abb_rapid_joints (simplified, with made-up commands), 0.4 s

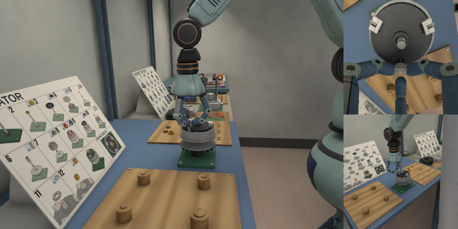R joints -25 18 113 -5 42 -115, 393 185 118, 0 0 -100, -80 60 0, 16, tips 0 -18 132, 15 9 132, -12 7 131. Torso joints 287. Base. Camera 97 789 342, 48 -83 -27, -87 -49 -4
MoveAbsJ [-24.8,18.5,112.7,-4.6,42.2,-115.3], v10, fine, tool0;
g_MoveTo 16.4;
Set_thumb [0.0,-17.9,132.4];
Set_index [14.6,8.7,132.2];
Set_middle [-11.7,6.9,130.6];
Set_torso [287.2];
Set_base [0.0,0.0,0.0];

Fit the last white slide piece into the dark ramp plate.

MoveAbsJ [-25.5,18.9,113.2,-6.9,41.4,-112.3], v30, fine, tool0;
g_MoveTo 12.7;
Set_thumb [0.0,-16.1,130.5];
Set_index [13.2,6.0,131.0];
Set_middle [-12.0,6.3,130.3];
Set_base [0.1,0.0,0.0];
